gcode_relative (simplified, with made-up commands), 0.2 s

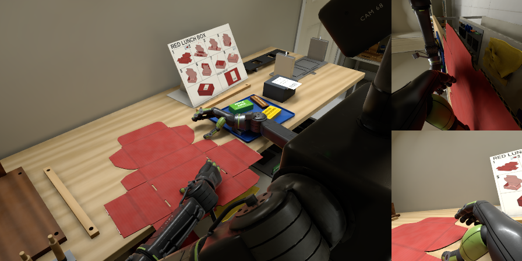R 624 -199 837, 37 82 -45, 85 -9 53, 70, tips 15 4 125, 21 89 126, 4 89 125, -12 90 122, -28 92 108. L 433 -4 816, 80 -6 -60, 6 100 -2, 96, tips 15 12 123, 21 -106 124, 4 -106 125, -13 -107 122, -28 -104 102. Base. Camera -58 435 1482, 61 -54 -58, -68 -74 -3

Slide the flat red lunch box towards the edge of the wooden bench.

T1 G91 G1 X6.0 Y-4.3 Z8.6 A0.1 B-1.3 C-0.4 S70.0
T2 G91 G1 X3.1 Y-0.3 Z4.0 A-1.2 B-0.5 C0.2 S96.0
M100 (base) -0.3 0.1 0.0
